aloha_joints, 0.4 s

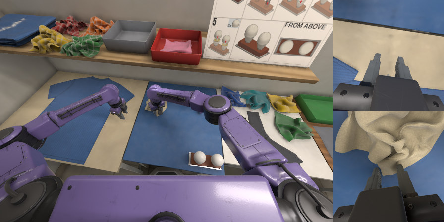R joints 79 -6 72 52 -64 -84 54, 538 62 24, 0 -2 -100, 48 -88 2, 36. L joints 64 60 102 105 -75 -99 -27, 483 275 81, 0 0 -100, -98 19 0, 34. Torso joints 753. Base. Head 0 57. Camera 120 0 695, 54 0 -84, 0 -100 0
[1.110, 1.053, 1.785, 1.827, -1.305, -1.736, -0.467, 0.36, 1.385, -0.102, 1.249, 0.902, -1.123, -1.459, 0.948, 0.38, 0.753, 0.000, 0.000, 0.000, 0.000, 1.001]

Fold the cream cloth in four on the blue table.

[1.111, 1.053, 1.785, 1.827, -1.304, -1.736, -0.467, 0.36, 1.349, -0.121, 1.259, 0.856, -1.151, -1.454, 0.929, 0.35, 0.753, 0.000, 0.000, 0.000, 0.002, 1.002]
